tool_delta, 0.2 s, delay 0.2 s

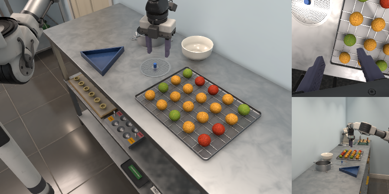R 16 482 735, 0 100 1, 90 0 -43, 57. Base. Camera 1495, -4 69 72, 100 6 0

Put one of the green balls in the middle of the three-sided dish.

R492529539500500493500 B500500500
